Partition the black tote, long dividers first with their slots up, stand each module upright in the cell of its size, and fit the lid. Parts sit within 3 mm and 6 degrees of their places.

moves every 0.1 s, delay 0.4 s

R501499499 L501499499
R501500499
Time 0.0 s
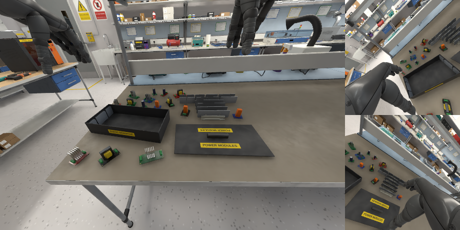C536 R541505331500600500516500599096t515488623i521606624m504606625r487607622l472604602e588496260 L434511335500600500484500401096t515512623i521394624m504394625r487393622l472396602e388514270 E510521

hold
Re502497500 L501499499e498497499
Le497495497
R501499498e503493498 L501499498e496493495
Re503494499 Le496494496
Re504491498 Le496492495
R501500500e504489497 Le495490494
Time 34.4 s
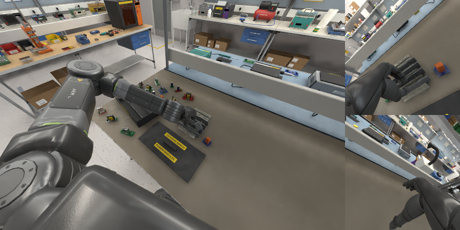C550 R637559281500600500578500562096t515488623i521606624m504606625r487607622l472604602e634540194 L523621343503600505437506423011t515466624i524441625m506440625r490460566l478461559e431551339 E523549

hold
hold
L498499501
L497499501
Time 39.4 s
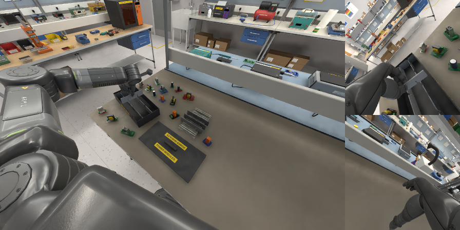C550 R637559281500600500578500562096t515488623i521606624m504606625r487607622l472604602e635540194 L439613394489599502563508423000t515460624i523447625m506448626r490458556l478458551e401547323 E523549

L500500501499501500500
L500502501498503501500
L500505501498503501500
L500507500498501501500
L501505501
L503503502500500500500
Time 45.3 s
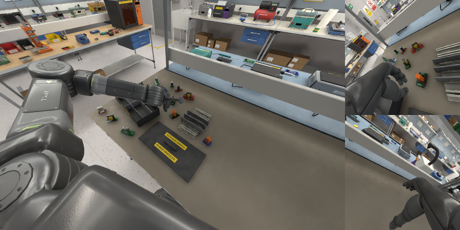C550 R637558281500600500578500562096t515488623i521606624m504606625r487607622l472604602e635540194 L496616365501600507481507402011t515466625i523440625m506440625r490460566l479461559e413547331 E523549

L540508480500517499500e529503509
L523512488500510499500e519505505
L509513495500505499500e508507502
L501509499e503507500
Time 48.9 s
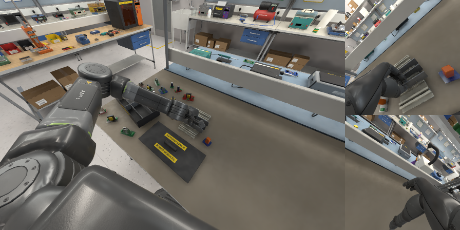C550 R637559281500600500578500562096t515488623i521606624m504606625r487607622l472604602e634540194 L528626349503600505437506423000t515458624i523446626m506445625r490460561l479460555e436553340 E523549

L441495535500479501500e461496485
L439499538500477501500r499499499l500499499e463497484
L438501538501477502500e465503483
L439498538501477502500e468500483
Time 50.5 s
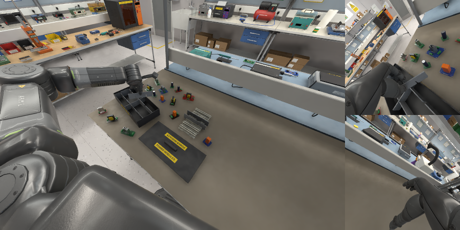C550 R637559281500600500578500562096t515488623i521606624m504606625r487607622l472604602e635540194 L449612398493600504532506406000t515458624i523446625m506445625r490457556l478458551e401545322 E523549

L479503513501492501500
L491502506
hold
L500499499500500501500
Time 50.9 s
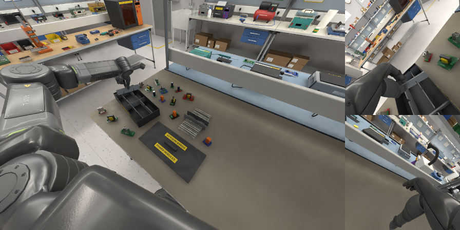C550 R637559281500600500578500562096t515488623i521606624m504606625r487607622l472604602e635540194 L426612411491600502558507419000t515458624i523446625m506445625r490457556l478458551e404546325 E523549

hold
hold
L500500500500499499500
L500501500499497499500
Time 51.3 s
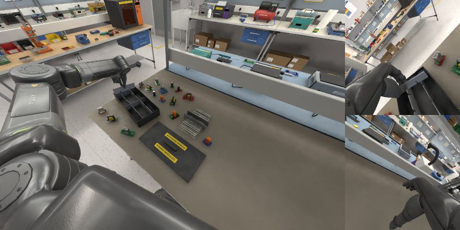C550 R637559281500600500578500562096t515488623i521606624m504606625r487607622l472604602e635540194 L420613415490599501563508423000t515458624i523446625m506445625r490457556l478458551e405547326 E523549

L500501500499496499500
L501501500499497499500
L501503500499498500500
L501506500
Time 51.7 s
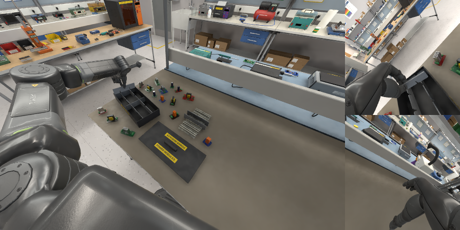C550 R637559281500600500578500562096t515488623i521606624m504606625r487607622l472604602e635540194 L420613415489599501564508423000t515458624i523446625m506445625r490457556l478458551e406547326 E523549

L502505501
L503503501
L502501501501500498500
L500502500502500497500t502484494i499509497
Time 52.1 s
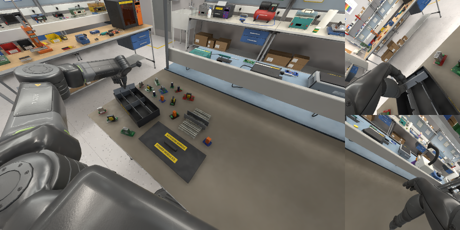C550 R637559281500600500578500562096t515488623i521606624m504606625r487607622l472604602e635540194 L421614415491600499567506426000t515458624i523446625m506445625r490457556l478458551e407548327 E523549

L499502499504500496500
L499502498504500495500
L499501498503501496500
hold
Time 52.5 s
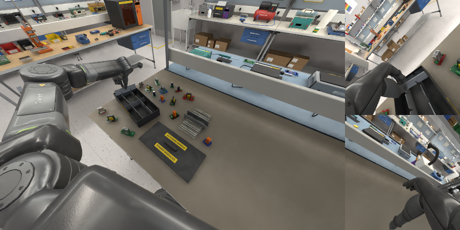C550 R637559281500600500578500562096t515488623i521606624m504606625r487607622l472604602e635540194 L422616415491600499567506426000t515459624i523446625m506445625r490457556l478458551e408549328 E523549

L499500499
hold
hold
hold
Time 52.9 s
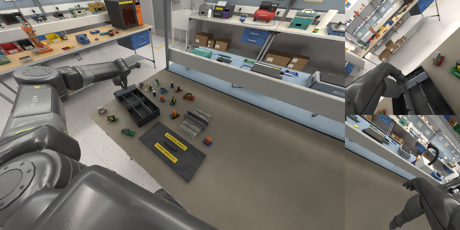C550 R637559281500600500578500562096t515488623i521606624m504606625r487607622l472604602e635540194 L421617415497600504567505426000t515459624i524446626m506445625r490457556l478458551e405549326 E523549

hold
hold
L501499499
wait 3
L500501499501498499500
L499504499502497499500
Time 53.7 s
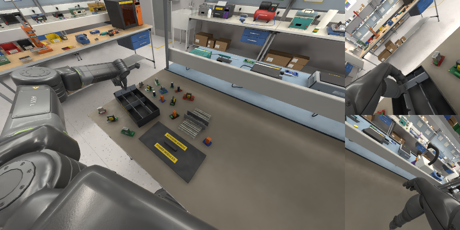C550 R637559281500600500578500562096t515488623i521606624m504606625r487607622l472604602e635540194 L421617415497600504567505426000t515459624i524446626m506445625r490457556l478458551e405549325 E523549

L499508499e502500502
L499510499
L500512499
L500515499
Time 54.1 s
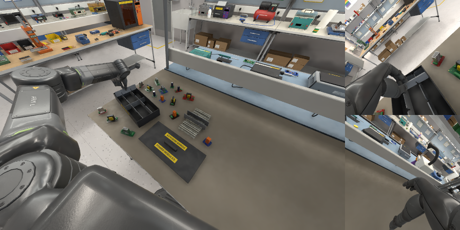C550 R637559281500600500578500562096t515488623i521606624m504606625r487607622l472604602e635540194 L421618415498600505568505427000t515459624i524447626m506445625r490457556l478458551e405549325 E523549

L500518500
L500518500t502487495i498507497m499507496
L500514500t501496499i499502499m500502499
L500509499t500501500i500499500m500499500
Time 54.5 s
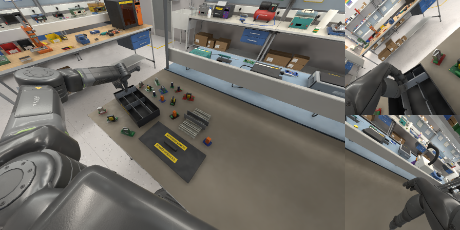C550 R637559281500600500578500562096t515488623i521606624m504606625r487607622l472604602e635540194 L421622414498600506569506428000t515459624i524447626m506445625r490457556l478458551e405550326 E523549

Lt500501500i500499500m500498500
Lt500501500i500498500m500498500
Lt500502500i500498500m500498500
Lt500506500i500494500m500495500r500501501l500501501
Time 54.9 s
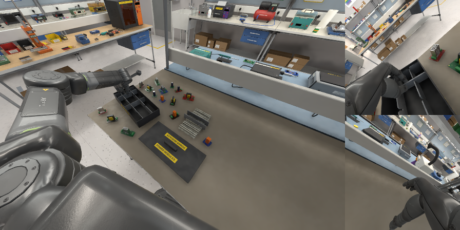C550 R637559281500600500578500562096t515488623i521606624m504606625r487607622l472604602e635540194 L421629414498600505569506428000t515460625i524446626m506445625r490457556l478458551e407553327 E523549

Lm500496500r500503503l500501504
L500499500i499497500m500498501r500502506l500501503
L500497500l501501506
L500491499m500501500r500500503
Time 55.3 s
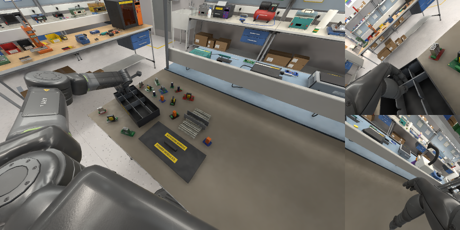C550 R637559281500600500578500562096t515488623i521606624m504606625r487607622l472604602e635540194 L421630414498600506569506428004t515462625i524443626m506442625r490457556l478459551e407553327 E523549

L501483499r500500502l501501504
L502473499r500500502
L507468496500502500500t500499500i500501500m500501500r500500502
L522474487500508500500r500500502e490489493
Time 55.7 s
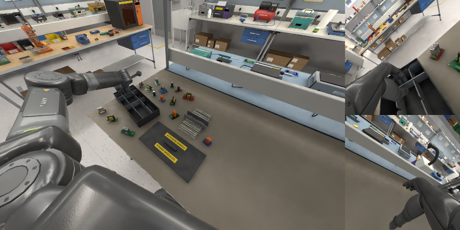C550 R637559281500600500578500562096t515488623i521606624m504606625r487607622l472604602e635540194 L421629414498600506569506428012t515467625i524439626m506439626r490460562l478460557e407553327 E523549

L540485478500515500500e489490491
L552494472500519500500e493494494
L558497469500521500500e496497497
L559499468500522500500e501498501
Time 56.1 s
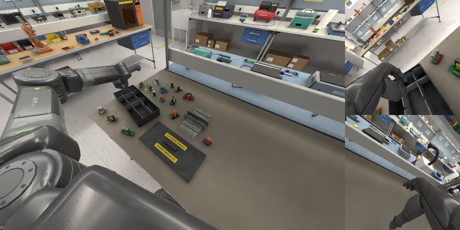C550 R637559281500600500578500562096t515488623i521606624m504606625r487607622l472604602e635540194 L423619413498600506567506426011t515466625i523440626m506440625r490460565l479461559e405550325 E523549

L560501468499523500500
L560499469500522500500
L560500468500522500500
L560500468500522500500e515498511
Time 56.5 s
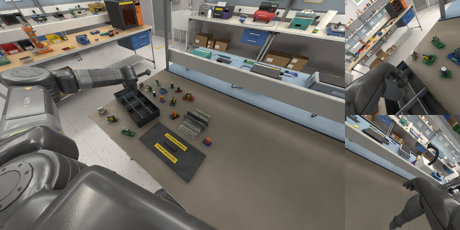C550 R637559281500600500578500562096t515488623i521606624m504606625r487607622l472604602e635540194 L444617403499600507546507412010t515466625i523440626m506441625r490460566l479461560e402548323 E523549

L560499468499523500500e517496512
L560499469499523500500e521496514
L560499468500522500500
L559500468500522500500
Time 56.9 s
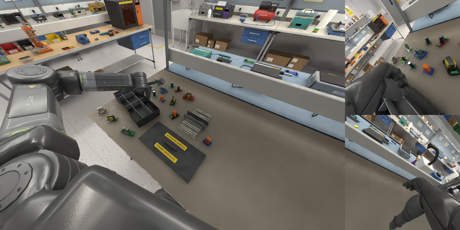C550 R637559281500600500578500562096t515488623i521606624m504606625r487607622l472604602e635540194 L467617390500600507517507402010t515466625i523440626m506441625r490460566l479461560e404548325 E523549

L559500469500522500500e531499516
L559500469500522500500e535497516
L560499469500522500500
L559499468499522500500
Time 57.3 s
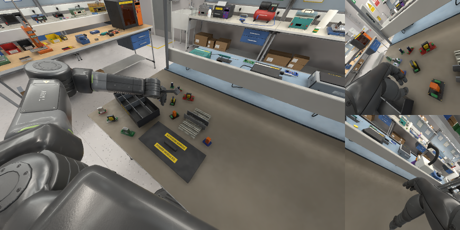C550 R637559281500600500578500562096t515488623i521606624m504606625r487607622l472604602e635540194 L491617378502600507487507401010t515466625i523440626m506441625r490460566l479461560e412547330 E523549

L556501469499521500500e539502512
L547504475500518500500e535500509
L536508481500514500500
L520511489500508499500
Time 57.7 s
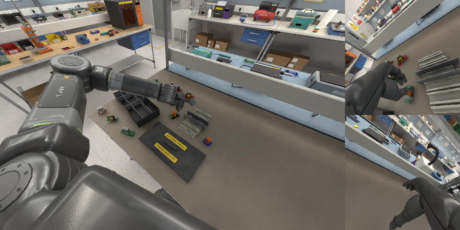C550 R637559281500600500578500562096t515488623i521606624m504606625r487607622l472604602e634540194 L515617365503600506458506410010t515466625i523440626m506441625r490460566l479461560e425546337 E523549

L508514495
L500509498500501499500
L499502500
hold
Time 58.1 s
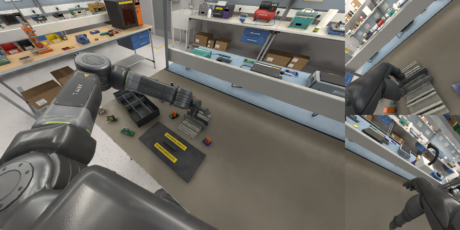C550 R637559281500600500578500562096t515488623i521606624m504606625r487607622l472604602e634540194 L533619356503600505438506421010t515466625i523440626m506441625r490460566l479461560e439547341 E523549

hold
L499500500
L499504500
L498509500
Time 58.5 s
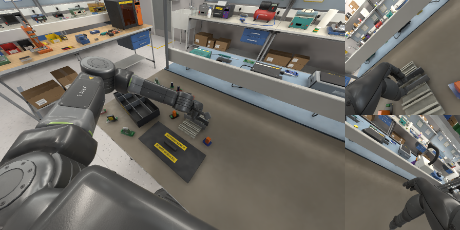C550 R637559281500600500578500562096t515488623i521606624m504606625r487607622l472604602e634540194 L534622355504600505437506423010t515466625i523440626m506441625r490460566l479461560e441549341 E523549

L498512500
L498512500t500496500i500504500m500503500
L499510500t500494500i500506500m500505500
L499507500t500494500i500506500m500505500
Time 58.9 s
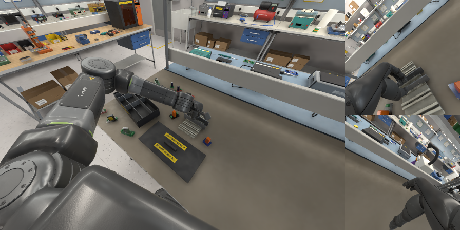C550 R637559281500600500578500562096t515488623i521606624m504606625r487607622l472604602e634540194 L534623355504600504437506423010t515466625i523440626m506441625r490460566l479461560e441550341 E523549

Lt500494500i500506500m500506500
Lt500496499i500503499m500502499
L499500500t501489496i499505497m500504497r500499499l500500498
Lt502483493i498508496m499506496r500500497l500500497
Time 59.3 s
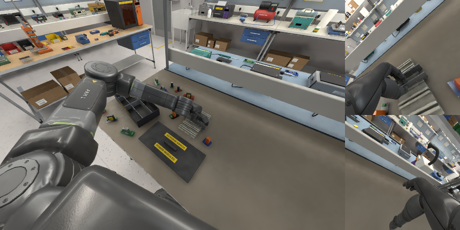C550 R637559281500600500578500562096t515488623i521606624m504606625r487607622l472604602e634540194 L534628356504600505437506423002t515462625i524444626m506444626r490460566l479461560e441553341 E523549

Lt502481492i498508495m499507496l501500497
Li497510496m499508496r500500497l501499497
L499498500r500500497
L499492500r500500497l500500498
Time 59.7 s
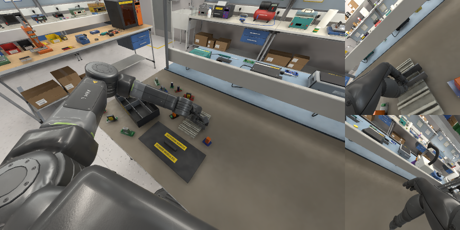C550 R637559281500600500578500562096t515488623i521606624m504606625r487607622l472604602e634540194 L534629356504600505437506423000t515460625i524446626m507446625r490460565l479461558e442554341 E523549

L500483500r500500497l500500498e500488500
L500471499e499481500
L497462501500499500500r500499498l500499498e496477499
L483465507500494500500e484480497
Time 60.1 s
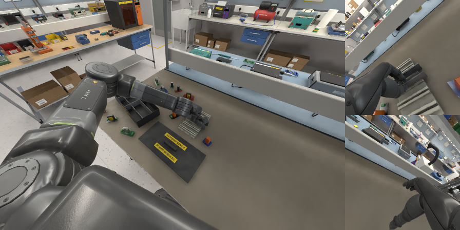C550 R637559281500600500578500562096t515488623i521606624m504606625r487607622l472604602e634540194 L534628356504600505437506423000t515459624i523446626m506446625r490460561l479460555e442554341 E523549

L468471515500488500500e475482495
Re500502501 L452485521500483501500r499499499l500499499e467490491
L443493526500479502500e464497490
L439496529500477502500e463498487
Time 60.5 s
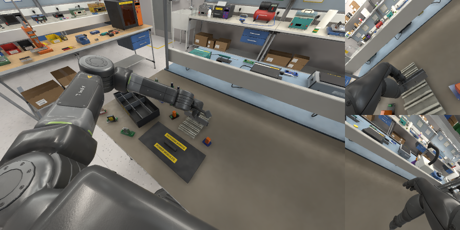C550 R637560281500600500578500562096t515488623i521606624m504606625r487607622l472604602e634540194 L533618356504600505438506422000t515459624i523446626m506446625r490459558l479460552e441548341 E523549

L438502529500477502500t503483494r500499499e465501487
L438498530501477501500e466499485
L437502529500477502500e469503485
L438498530500476502500e471501485
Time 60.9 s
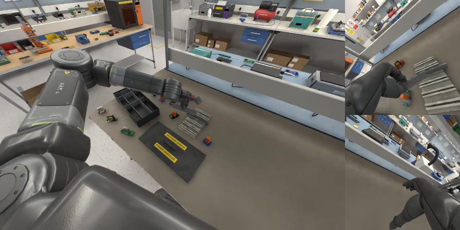C550 R637558281500600501578500562096t515488623i521606624m504606625r487607622l472604602e634539194 L515610365502600506459506409000t515459624i523446626m506446625r490459557l478459551e428542338 E523549

L438499530500476502500e476502486
L439500529501477502500e479502487
L438499529501477502500e482501488
L439500529500477502500e486500490
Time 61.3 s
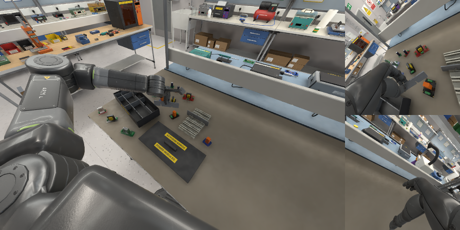C550 R637559281500600500578500562096t515488623i521606624m504606625r487607622l472604602e634540194 L490612376498600506489505401000t515459624i523446626m506446625r490458556l478459551e415544332 E523549

L438499530500477502500
L439499530501477502500
L440500529501477502500
L444500527501479502500
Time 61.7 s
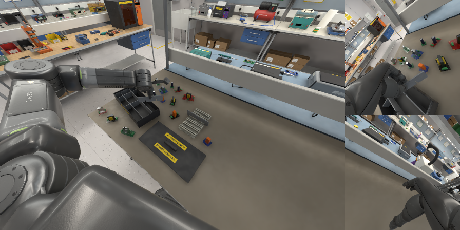C550 R637559281500600500578500562096t515488623i521606624m504606625r487607622l472604602e635540194 L466612388494600505521506402000t515459624i523446626m506446625r490458556l478459551e406544326 E523549

L453500523501482501500e501500501
L466501516501487501500
L480502509500492501500
L492502504
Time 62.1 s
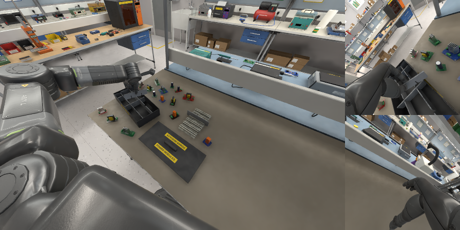C550 R637559281500600500578500562096t515488623i521606624m504606625r487607622l472604602e635540194 L441612399491600503550507414000t515459624i523446626m506446625r490458556l478459551e402545324 E523549

hold
L500499500
L500499499501500500500
hold
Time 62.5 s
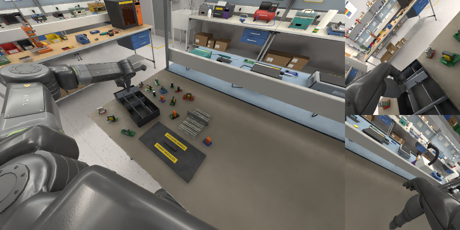C550 R637559281500600500578500562096t515488623i521606624m504606625r487607622l472604602e635540194 L429613405490599501563507423000t515459624i523446626m506446625r490458556l478459551e403546324 E523549

hold
hold
L501500501499499500500
L502502501498498500500
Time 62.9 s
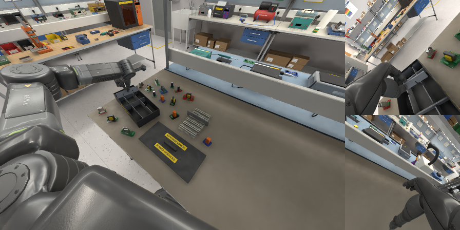C550 R637559281500600500578500562096t515488623i521606624m504606625r487607622l472604602e635540194 L429613405489599502564508423000t515459624i523446626m506446625r490458556l478459551e403546324 E523549

L502505501498498500500
L501507500498499501500
L501506501
L503503502500500500500
L502501502502500498500
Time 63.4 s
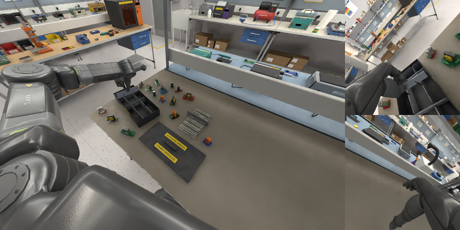C550 R637559281500600500578500562096t515488623i521606624m504606625r487607622l472604602e635540194 L429613406489599501564507424000t515459624i523446626m506446625r490458556l478459551e404546325 E523549

L501501500503500497500
L499502499504500496500i498511495m500508497r500499499
L499503498504500495500
L498502498
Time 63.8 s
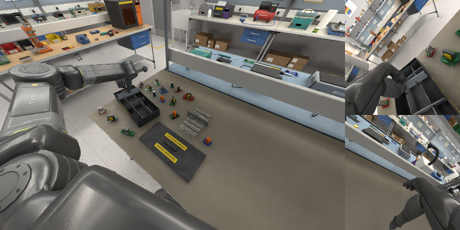C550 R637559281500600500578500562096t515488623i521606624m504606625r487607622l472604602e635540194 L430616406489599499565506424000t515459624i523446626m506446625r490458556l478459551e406547326 E523549

L499500499501500498500
L500499500
L500499500
hold
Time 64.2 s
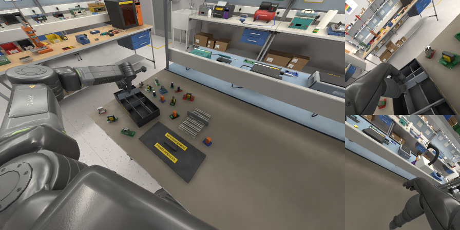C550 R637559281500600500578500562096t515488623i521606624m504606625r487607622l472604602e635540194 L430617406494600503566507425000t515459625i524446626m507446625r490457556l478459551e403548325 E523549

hold
L499502499501499499500
L499505499
L499508499
L500509500
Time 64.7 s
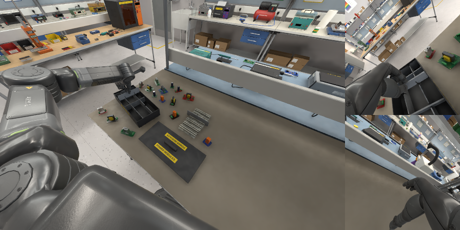C550 R637559281500600500578500562096t515488623i521606624m504606625r487607622l472604602e635540194 L429617406495600504566506425000t515459625i524447625m507446625r490457556l478459551e402548324 E523549

L500513500
L500516500
L500518500
L500517500t502486495i498507497m499506497e505503504
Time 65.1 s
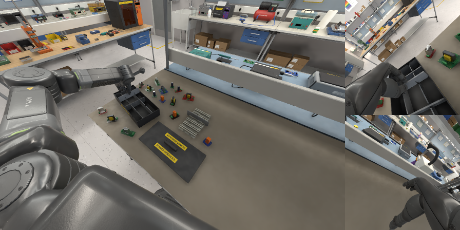C550 R637559281500600500578500562096t515488623i521606624m504606625r487607622l472604602e635540194 L429619406496600505566506425000t515459625i524447625m507446626r490457556l478459551e402549324 E523549

L500514500t501495498i499503499m499502499
L500509500t500501500i500499500m500499500
L500504499t500501500i500499500m500499500
L500501499t500501500i500498500m501498500
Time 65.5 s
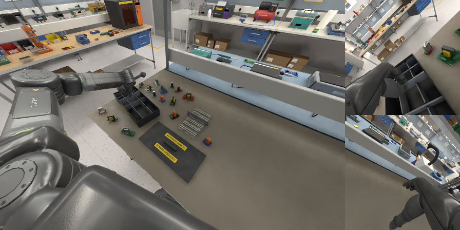C550 R637559281500600500578500562096t515488623i521606624m504606625r487607622l472604602e635540194 L429626406496600505566506425000t515459625i524447625m507446626r490457556l478459551e403551324 E523549

Lt500502500i500498500m500498500
L500500500t500506500i500495500m500495500r500501501l500501501
Lr500501502l500501504
Lm499497500r500502506l500501503
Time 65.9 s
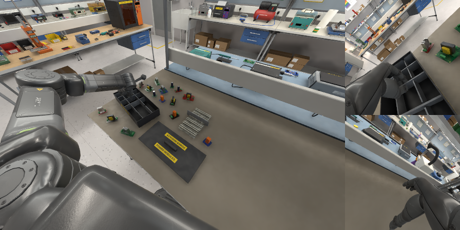C550 R637559281500600500578500562096t515488623i521606624m504606625r487607622l472604602e635540194 L429629406496600505566506425001t515461625i524445626m507444626r490457556l478459551e404551325 E523549

L500498499r500501504l501501506
L500492499l501501504
L500484499r500502503l501501504
L502474499r500502503l500500502
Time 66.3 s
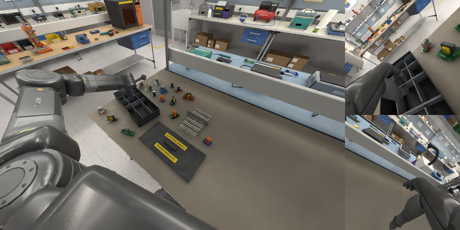C550 R637559281500600500578500562096t515488623i521606624m504606625r487607622l472604602e635540194 L429629406496600505566506426011t515466625i524440626m507440626r490458558l478460554e404551325 E523549

L505468497500502500500t500499500i500501500m500501500r500501503
L523473491500509500500
L543483483500516500500r500499501e500492500
L557493477500520500500r500499501e505494504
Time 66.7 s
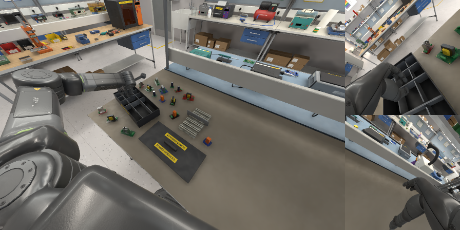C550 R637559281500600500578500562096t515488623i521606624m504606625r487607622l472604602e635540194 L429626405496600505566506425012t515467625i524440626m506439626r490460563l479461559e404550325 E523549

L562498475500523500500r500499501e508496506
L565500474500524500500e510498508
L564499475500524500500
L564500474499524500500
